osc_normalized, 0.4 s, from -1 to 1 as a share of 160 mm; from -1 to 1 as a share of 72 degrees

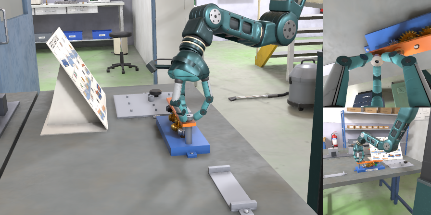R 545 99 98, 1 0 -100, -90 -43 -1, 22, tips 0 -20 152, 17 10 151, -17 10 151. Camera 1050 1047 429, -40 -87 -28, -91 42 -2

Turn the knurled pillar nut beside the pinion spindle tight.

[0.000, 0.001, 0.000, -0.002, 0.004, 0.125, 0.65, 0.000, -0.077, 0.033, 0.082, 0.052, 0.035, -0.070, 0.042, 0.033]
